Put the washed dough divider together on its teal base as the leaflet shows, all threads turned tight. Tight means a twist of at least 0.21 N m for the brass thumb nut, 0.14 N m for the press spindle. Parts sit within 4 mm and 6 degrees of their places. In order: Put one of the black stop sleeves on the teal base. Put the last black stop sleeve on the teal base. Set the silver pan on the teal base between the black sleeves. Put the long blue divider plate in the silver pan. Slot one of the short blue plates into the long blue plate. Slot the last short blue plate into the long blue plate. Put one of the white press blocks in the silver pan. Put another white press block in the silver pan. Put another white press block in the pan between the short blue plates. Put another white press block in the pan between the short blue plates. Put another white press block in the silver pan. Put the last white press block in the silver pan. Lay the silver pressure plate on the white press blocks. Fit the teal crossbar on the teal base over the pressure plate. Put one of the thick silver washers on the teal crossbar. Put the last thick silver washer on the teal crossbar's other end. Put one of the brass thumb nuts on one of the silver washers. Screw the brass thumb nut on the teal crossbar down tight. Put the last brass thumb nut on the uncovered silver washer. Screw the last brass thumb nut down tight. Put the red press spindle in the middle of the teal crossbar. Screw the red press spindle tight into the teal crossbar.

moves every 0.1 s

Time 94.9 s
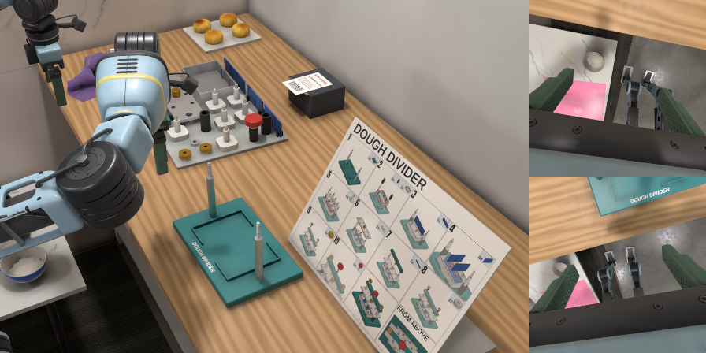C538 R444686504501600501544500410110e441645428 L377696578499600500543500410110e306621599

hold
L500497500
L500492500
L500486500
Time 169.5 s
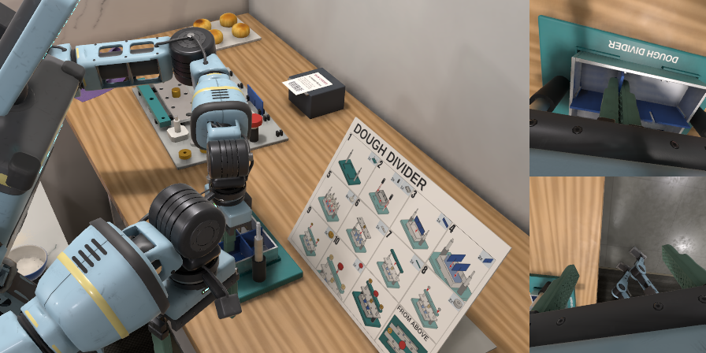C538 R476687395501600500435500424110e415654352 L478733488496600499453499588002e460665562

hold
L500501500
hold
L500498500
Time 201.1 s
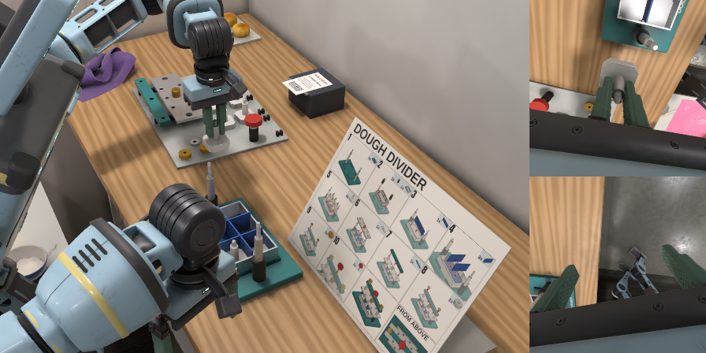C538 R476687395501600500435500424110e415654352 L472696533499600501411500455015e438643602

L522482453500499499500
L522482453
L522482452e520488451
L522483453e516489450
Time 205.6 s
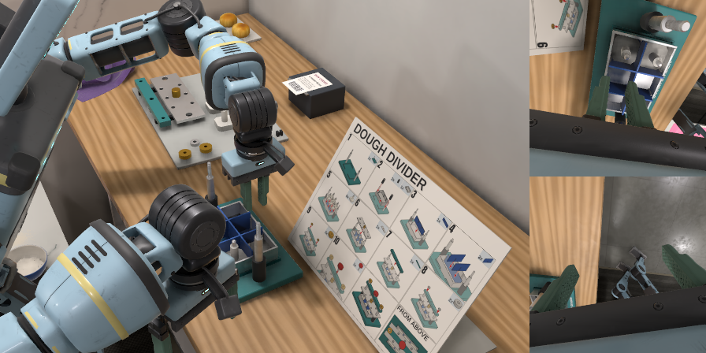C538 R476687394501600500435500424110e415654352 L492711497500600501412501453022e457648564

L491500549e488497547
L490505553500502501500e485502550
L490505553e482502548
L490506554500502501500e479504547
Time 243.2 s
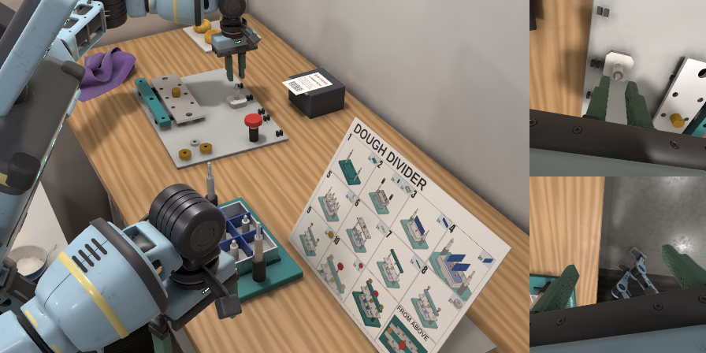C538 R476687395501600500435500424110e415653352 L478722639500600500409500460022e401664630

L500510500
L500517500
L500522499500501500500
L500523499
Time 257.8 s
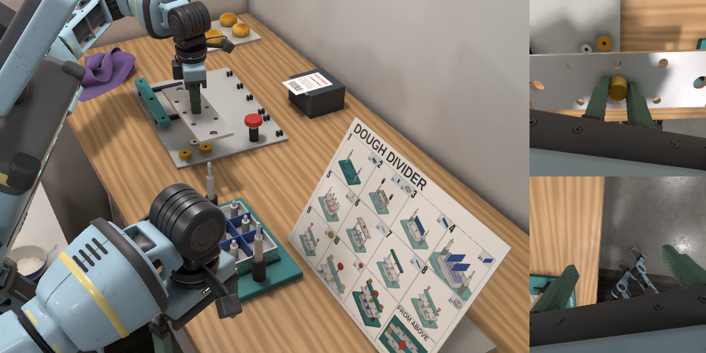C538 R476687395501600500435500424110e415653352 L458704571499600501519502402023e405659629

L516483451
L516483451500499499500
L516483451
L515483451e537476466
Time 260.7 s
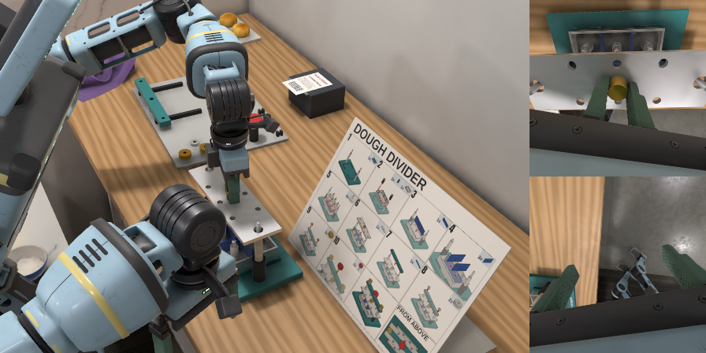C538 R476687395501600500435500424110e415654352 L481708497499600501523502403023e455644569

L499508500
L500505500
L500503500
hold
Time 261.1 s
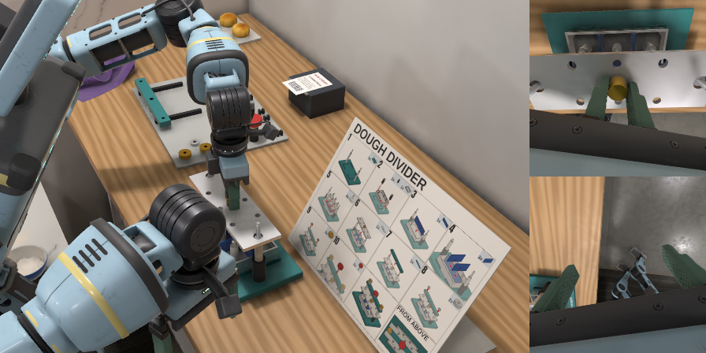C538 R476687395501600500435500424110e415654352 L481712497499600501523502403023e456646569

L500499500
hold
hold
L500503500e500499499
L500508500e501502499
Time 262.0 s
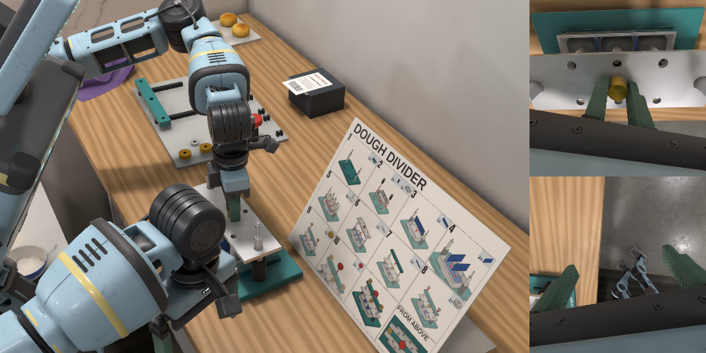C538 R476687395501600500435500424110e415653352 L481720497499600501523501403023e457649568

L500509500
L500508500
L500506500
L499504500
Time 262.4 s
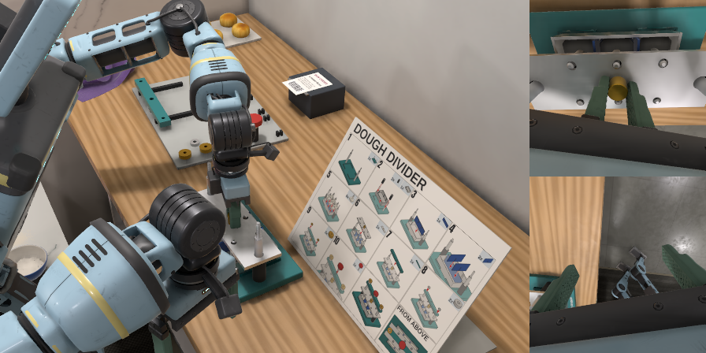C538 R476687395501600500435500424110e415654352 L481724497499600501523501403023e457651568

hold
hold
hold
L500501500500500500519
hold
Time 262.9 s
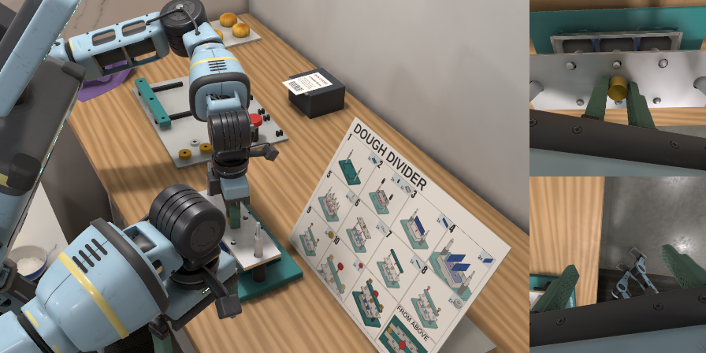C538 R476687395501600500435500424110e415654352 L481724497500600501523501403031e457651568

hold
hold
L500496500
L500488500
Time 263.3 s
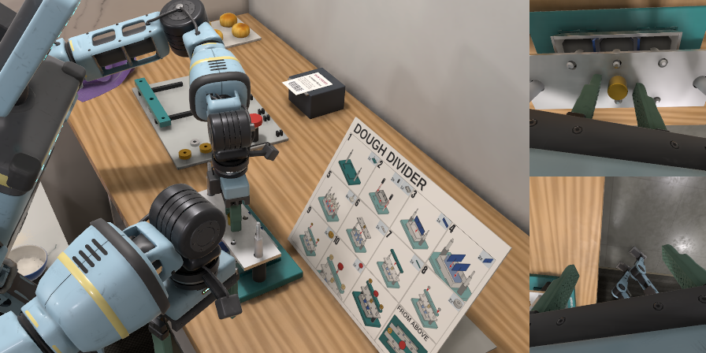C538 R476687395501600500435500424110e415654352 L481723497499600501523501403042e457651568

L500476500
L500463501
L500455501e493478502
L499451502e491474501
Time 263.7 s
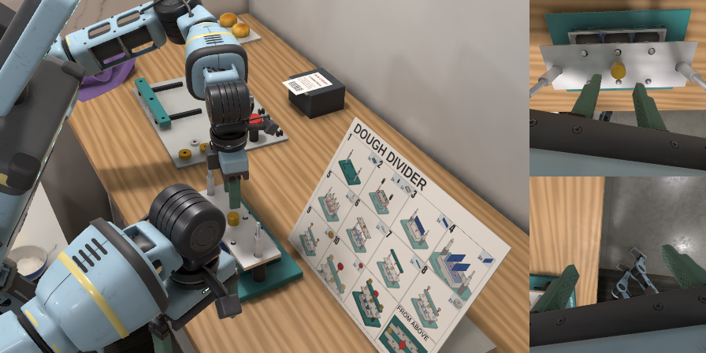C538 R476687395501600500435500424110e415653352 L481706497500600501523501403042e455644569

L496458508500502500500e491480507
L492471518500505501500e490488518
L488486529500509500500e488494530
L483501540500511500500e486502540
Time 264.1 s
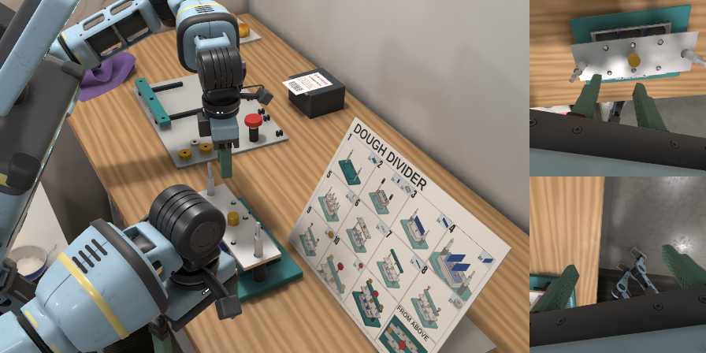C538 R476687395501600500435500424110e415653352 L477696507500600501514501401042e450638577

L480508546500513500500e483508546
L479511548500514501500e480511546
L480511548500514501500e477513545
L480511547501513500500e474514544
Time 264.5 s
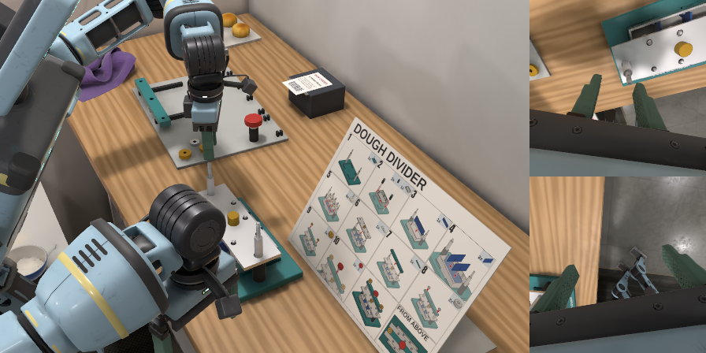C538 R476687395501600500435500424110e415653352 L468700527499600501493501400042e441642597

L479511547501513500500e470513542
L479511547500514500500
L479511547500514500500
L479511548501513501500
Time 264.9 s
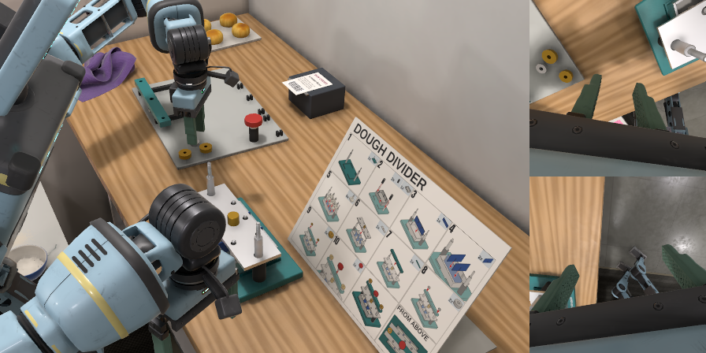C538 R476687395501600500435500424110e415653352 L458705548500600501473501404042e427650615

L479511547501513501500
L479511547500514500500
L480511548500514500500
L480511548501513500500
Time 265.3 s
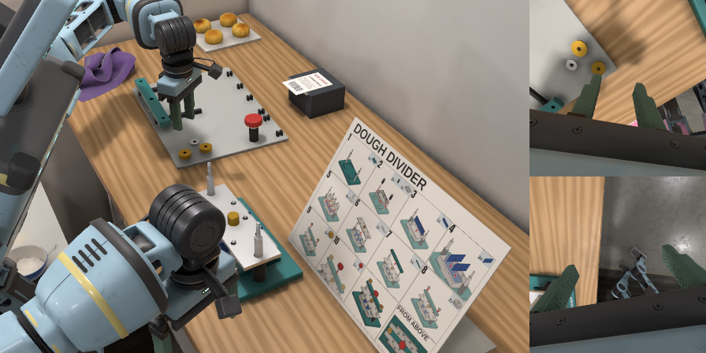C538 R476687395501600500435500424110e415653352 L450710568500600500454500411042e406660628

L479511547501513500500
L479510547501514500500
L479510547500514501500
L480511548500514501500e447523502
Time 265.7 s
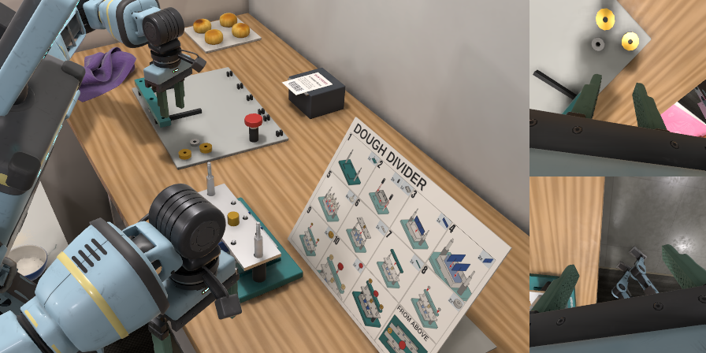C538 R476687395501600500435500424110e415653352 L440715588499600500437499422042e382671634

L480511548501514500500e451525498
L480511547501514500500e454524495
L479511547501514500500e458516492
L479510547501514500500e461507491
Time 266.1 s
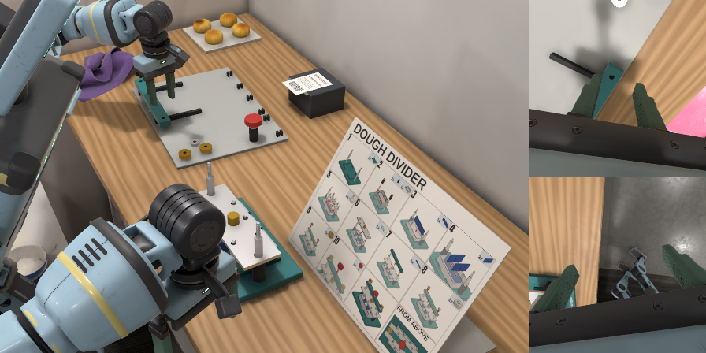C538 R476687395501600500435500424110e415653352 L432719609500600500422500437042e361680632

L479511548501514500500e464501490
Re501502500 L480510548501513500500e468497491
L481512545500513500500
L483514540500512500500
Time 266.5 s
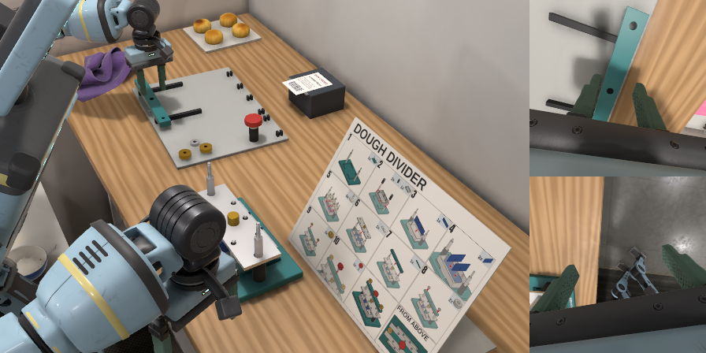C538 R476687395501600500435500424110e415654352 L423724628500600499411499454042e347680627

L488513530501509500500
L493513518501505500500
L497509508
hold
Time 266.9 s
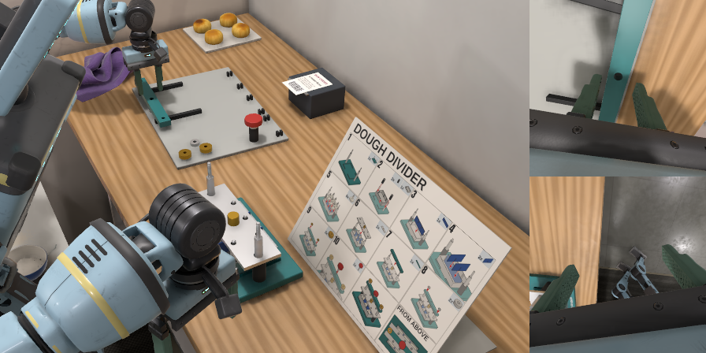C538 R476687395501600500435500424110e415654352 L420729635500600500409500460042e343680626

hold
hold
hold
L500503500
L501507499
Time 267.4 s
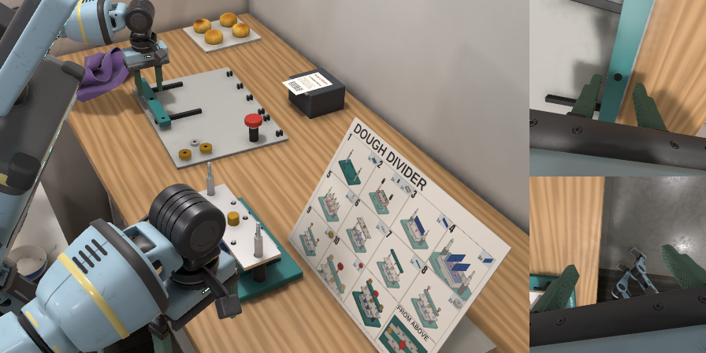C538 R476687395501600500435500424110e415654352 L420730635500600500409500460042e343680626

L501512499e502503500
L501515500500501500500e502504500
L500515500e501502500
L499513499e501500500
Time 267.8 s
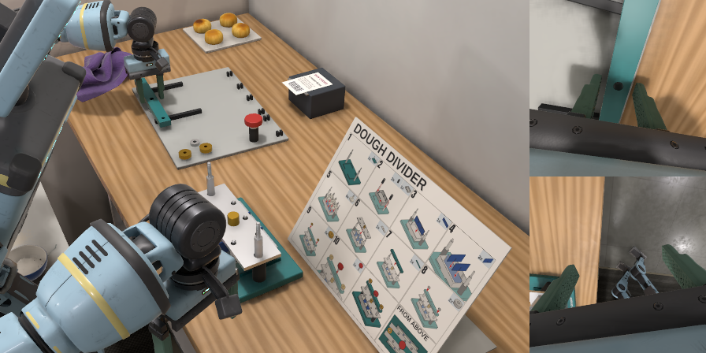C538 R476687395501600500435500424110e415654352 L420736635499600500408499460042e344681626

L500508499e501500500
L500504500e501500500
L500503500e501500500
L500501500e501501500
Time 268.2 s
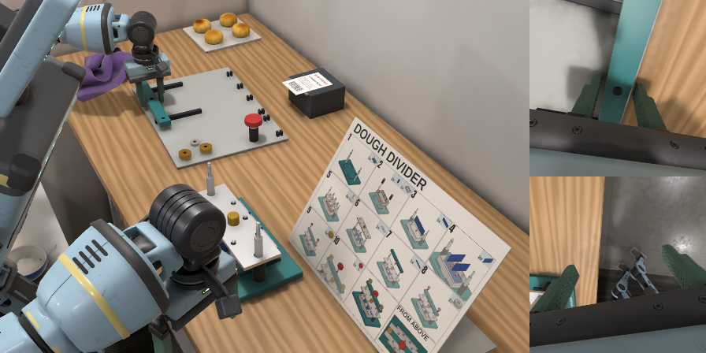C538 R476687395501600500435500424110e415654352 L420738635500600500408500460042e343681626

Le501501500
hold
L499500500500500500460
L499500500500500500460
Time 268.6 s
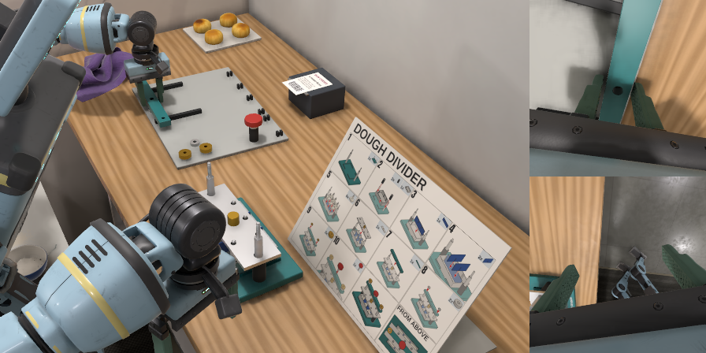C538 R476687395501600500435500424110e415654352 L420738635500600500408500460030e343681626

L500500500500500500462
hold
L500499500
L500495500
L501488499
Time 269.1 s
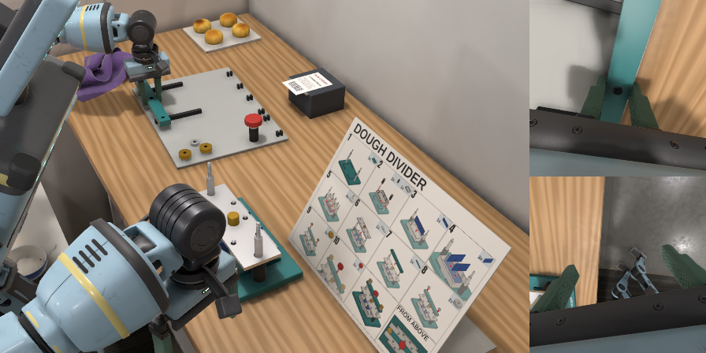C538 R476687395501600500435500424110e415654352 L420737635500600500408500460030e343681626

L504479493
L507472485e507499503
L512473474e511500505
L516477464500499500500e518498507
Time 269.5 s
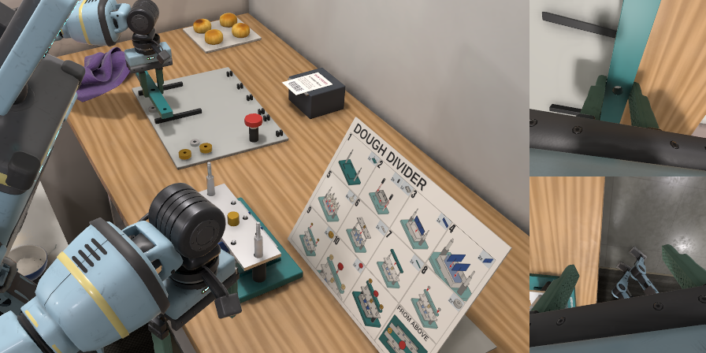C538 R476687395501600500435500424110e415654352 L424726627500600501408500460030e346680627

L519482457e524494510
L521483454e531492510
L520485452499500501500e534494511
L521482453
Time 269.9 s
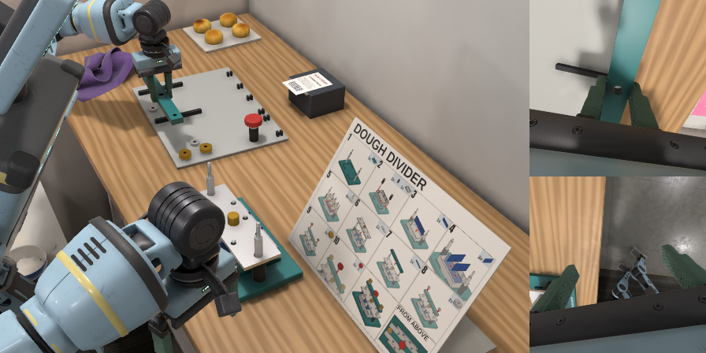C538 R476687395501600500435500424110e415653352 L432719607499600501409499459030e358677631

L519486453499499501500
L521482453
L521484453500499500500
L521484453
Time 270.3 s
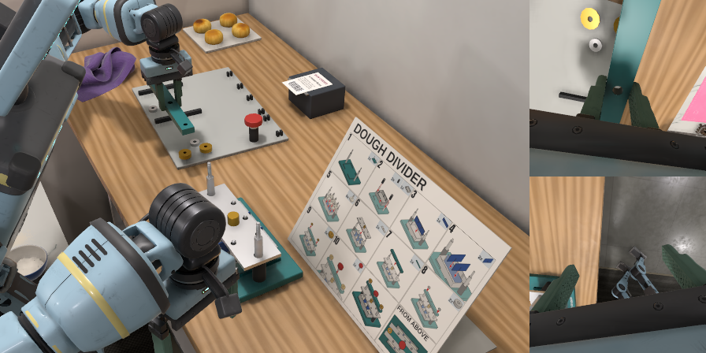C538 R476687395501600500435500424110e415654352 L441713587499600501409500458030e378671634

L521484453
L521484453499499500500e554481489
L520484453e553477485
L520484453
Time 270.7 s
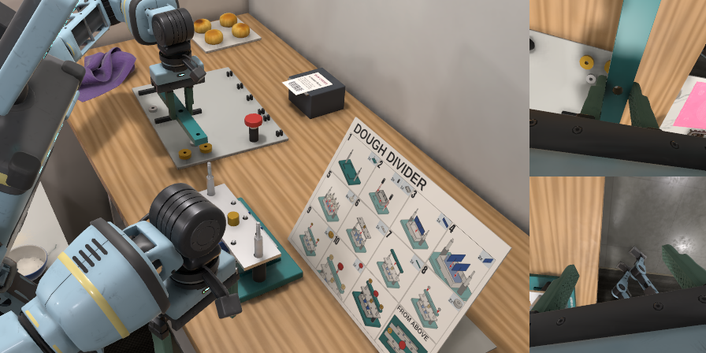C538 R476687395501600500435500424110e415654352 L450706567499600501410499456030e402663630

L521484453500499499500
L521484453
L520484454
L520484454
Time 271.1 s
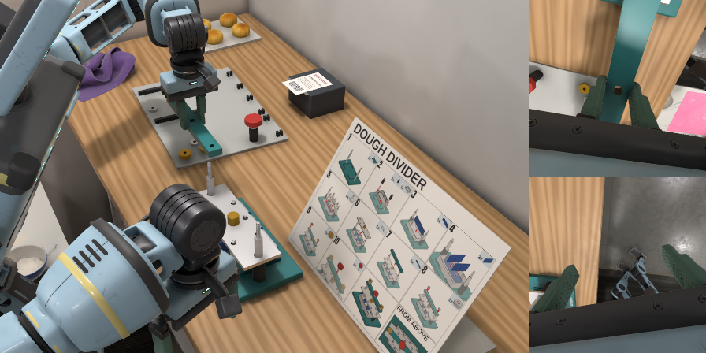C538 R476687395501600500435500424110e415654352 L459700547499600502410500456030e424654618

L520484453499499500500e538480463
L520484453e534480461
L520483454e531482459
L520483454500499500500
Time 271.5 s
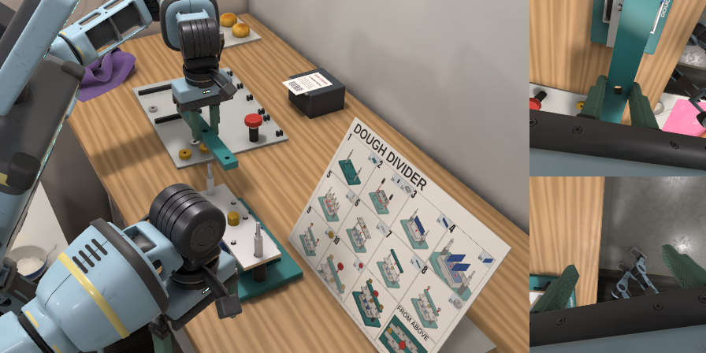C538 R476687395501600500435500424110e415654352 L468693527499600501411500454030e440646601

L520484454
L520485453
L521484454e518488454
L520486456500499499500e514489456
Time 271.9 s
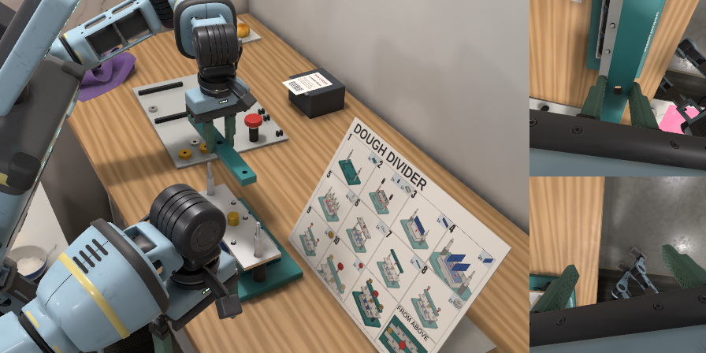C538 R476687395501600500435500424110e415654352 L477686507499600502411500453030e450641581

L516497463e511496464
L512511472e509504474
L508527485e508513487
L504535495e506517499
